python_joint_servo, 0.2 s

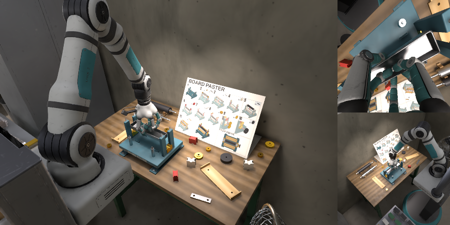R joints -19 32 119 0 30 19, 489 149 138, 0 0 -100, 100 0 0, 45, tips 0 -38 148, 10 -3 138, 16 22 145, -16 22 145, -10 -3 138. Torso joints 774. Base. Camera -137 -545 841, 62 55 -56, 61 -78 -9
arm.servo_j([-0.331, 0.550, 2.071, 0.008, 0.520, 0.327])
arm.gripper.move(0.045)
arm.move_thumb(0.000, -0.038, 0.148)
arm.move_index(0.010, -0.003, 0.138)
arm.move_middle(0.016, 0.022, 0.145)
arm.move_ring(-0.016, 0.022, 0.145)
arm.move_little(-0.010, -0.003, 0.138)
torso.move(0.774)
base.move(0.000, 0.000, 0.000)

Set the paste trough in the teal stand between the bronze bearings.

arm.servo_j([-0.332, 0.602, 2.065, 0.001, 0.472, 0.331])
arm.gripper.move(0.030)
arm.move_thumb(0.000, -0.014, 0.138)
arm.move_middle(0.014, 0.004, 0.138)
arm.move_ring(-0.014, 0.004, 0.138)
